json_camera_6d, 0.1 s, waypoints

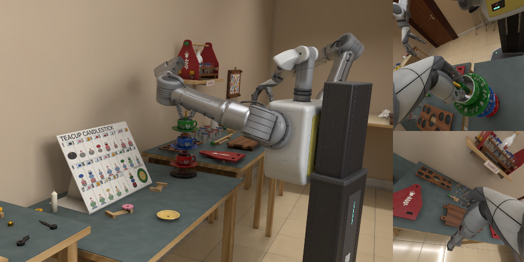R 353 -140 2126, -5 98 18, -76 -16 63, 104, tips 9 -10 133, 25 112 135, 7 113 135, -11 113 131. L -52 -66 1880, -5 98 20, -99 -2 -17, 15, tips 16 -34 134, 26 -66 135, 6 -66 135, -11 -46 61. Base. Camera 570, 5 -98 -19
{"right": {"position": [0.353, -0.140, 2.126], "rotation": [-0.646, 0.109, -0.756, -0.762, -0.155, 0.629], "gripper": 0.104, "thumb": [0.009, -0.010, 0.133], "index": [0.025, 0.112, 0.135], "middle": [0.007, 0.113, 0.135], "ring": [-0.011, 0.113, 0.131]}, "left": {"position": [-0.052, -0.066, 1.880], "rotation": [0.161, 0.205, -0.965, -0.985, -0.021, -0.169], "gripper": 0.015, "thumb": [0.016, -0.034, 0.134], "index": [0.026, -0.066, 0.135], "middle": [0.006, -0.066, 0.135], "ring": [-0.011, -0.046, 0.061]}, "base": [0.000, 0.000, 0.000]}

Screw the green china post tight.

{"right": {"position": [0.353, -0.140, 2.126], "rotation": [-0.646, 0.109, -0.756, -0.762, -0.156, 0.628], "gripper": 0.104, "thumb": [0.009, -0.010, 0.133], "index": [0.025, 0.112, 0.135], "middle": [0.007, 0.113, 0.135], "ring": [-0.011, 0.113, 0.131]}, "left": {"position": [-0.049, -0.062, 1.880], "rotation": [-0.185, 0.170, -0.968, -0.982, -0.077, 0.174], "gripper": 0.001, "thumb": [0.019, -0.065, 0.121], "index": [0.023, -0.051, 0.129], "middle": [0.005, -0.051, 0.128], "ring": [-0.011, -0.046, 0.060]}, "base": [0.000, 0.000, 0.000]}
